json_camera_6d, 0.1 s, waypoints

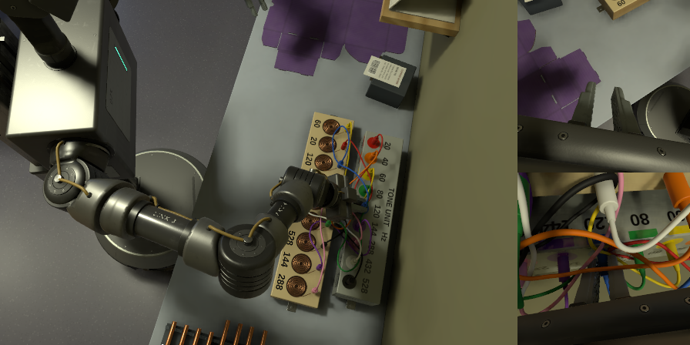R 270 87 1083, 76 24 61, 0 -93 37, 13. L 0 -467 1169, 41 71 58, -83 55 -8, 23. Base. Camera 1138, 0 -36 -93
{"right": {"position": [0.270, 0.087, 1.083], "rotation": [-0.654, 0.277, 0.704, -0.001, -0.931, 0.366], "gripper": 0.013}, "left": {"position": [0.000, -0.467, 1.169], "rotation": [0.370, 0.448, -0.814, -0.833, 0.548, -0.077], "gripper": 0.023}, "base": [0.000, 0.000, 0.000]}

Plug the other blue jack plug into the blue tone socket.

{"right": {"position": [0.272, 0.091, 1.093], "rotation": [-0.672, 0.272, 0.689, -0.008, -0.933, 0.360], "gripper": 0.000}, "left": {"position": [0.002, -0.467, 1.169], "rotation": [0.369, 0.453, -0.811, -0.835, 0.545, -0.076], "gripper": 0.023}, "base": [0.000, 0.000, 0.000]}
